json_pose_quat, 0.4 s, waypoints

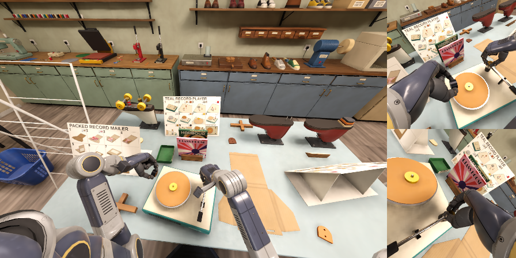R 391 -28 137, -1 1 -100, 89 46 0, 5, tips 26 41 122, 23 58 124, 5 64 125, -10 43 56, -22 42 51. L 364 195 238, -10 -41 -90, -97 23 1, 9, tips 15 -31 124, 15 -65 125, 7 -45 63, -10 -43 55, -22 -42 50. Base. Camera 114 9 737, 73 6 -69, 8 -100 0
{"right": {"position": [0.391, -0.028, 0.137], "rotation": [0.004, -0.521, -0.853, -0.001], "gripper": 0.005, "thumb": [0.026, 0.041, 0.122], "index": [0.023, 0.058, 0.124], "middle": [0.005, 0.064, 0.125], "ring": [-0.010, 0.043, 0.056], "little": [-0.022, 0.042, 0.051]}, "left": {"position": [0.364, 0.195, 0.238], "rotation": [0.173, 0.606, -0.765, 0.133], "gripper": 0.009, "thumb": [0.015, -0.031, 0.124], "index": [0.015, -0.065, 0.125], "middle": [0.007, -0.045, 0.063], "ring": [-0.010, -0.043, 0.055], "little": [-0.022, -0.042, 0.050]}, "base": [0.000, 0.000, 0.000]}

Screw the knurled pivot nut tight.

{"right": {"position": [0.393, -0.029, 0.137], "rotation": [0.002, -0.524, -0.852, 0.000], "gripper": 0.000, "thumb": [0.019, 0.058, 0.114], "index": [0.021, 0.050, 0.120], "middle": [0.006, 0.049, 0.119], "ring": [-0.010, 0.042, 0.056]}, "left": {"rotation": [0.172, 0.606, -0.765, 0.132], "gripper": 0.000, "thumb": [0.017, -0.050, 0.117], "index": [0.018, -0.046, 0.119], "middle": [0.007, -0.044, 0.064], "ring": [-0.010, -0.043, 0.056], "little": [-0.021, -0.041, 0.051]}}
